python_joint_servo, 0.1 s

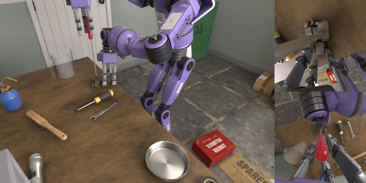R joints 116 49 -73 94 -74 95 -83, 536 5 312, -2 1 -100, 44 90 0, 18. L joints 79 45 -74 116 -122 94 -112, 470 52 27, 18 15 -97, -31 -93 -21, 30. Torso joints 500. Camera 844 865 612, -46 -65 -60, -82 57 0
right.servo_j([2.024, 0.853, -1.283, 1.634, -1.292, 1.657, -1.441])
right.gripper.move(0.018)
left.servo_j([1.373, 0.783, -1.283, 2.018, -2.134, 1.649, -1.956])
left.gripper.move(0.030)
torso.move(0.500)

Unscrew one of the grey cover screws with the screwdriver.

right.servo_j([2.000, 0.824, -1.249, 1.619, -1.320, 1.686, -1.920])
right.gripper.move(0.000)
left.servo_j([1.375, 0.781, -1.285, 2.017, -2.135, 1.651, -1.956])
left.gripper.move(0.024)
